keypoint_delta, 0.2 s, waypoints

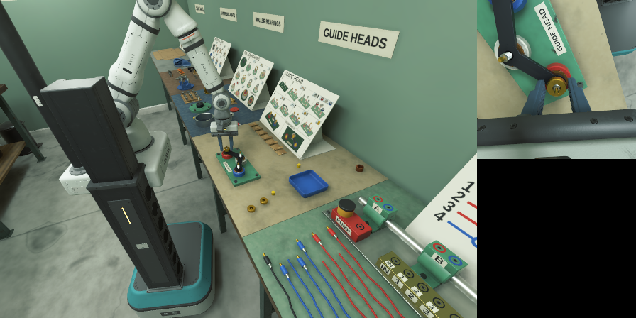R -88 573 862, 0 100 0, -100 0 -1, 33. Base. Camera 637, -4 59 80, 100 6 0

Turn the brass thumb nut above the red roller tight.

R500500500493500525506500475
